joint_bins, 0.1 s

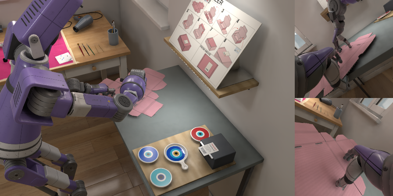R joints 82 4 -75 61 57 -47 -2, 561 124 817, 1 0 -100, 56 83 1, 78, tips 13 2 124, 21 94 125, 3 96 125, -12 94 122. L joints -5 14 -11 128 -14 -40 23, 385 154 804, 39 -2 -92, -92 4 -39, 30, tips 16 -16 107, 16 -77 108, 6 -44 74, -10 -40 66. Torso joints 450. Base. Camera 45 -1029 1891, 33 67 -66, 90 -44 0

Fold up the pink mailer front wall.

128 128 128 128 128 128 128 219 129 128 128 128 128 128 128 128 128 128 128 128 136 129 127 132 134 109 126 76 128 128 128 128 128 128 128 128 128 128 128 128 128 128 128 128
